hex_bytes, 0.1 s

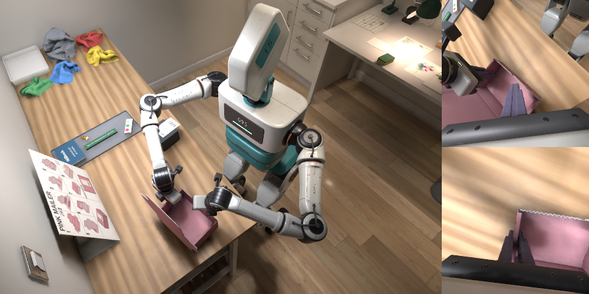R -249 1131 516, -5 100 5, 73 7 -68, 12. L -104 1039 459, -31 90 29, 95 29 11, 0. Base. Camera 1157, -2 81 59, 100 3 0

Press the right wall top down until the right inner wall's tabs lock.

800800800800800800F098717B985390687C627FFF800800800
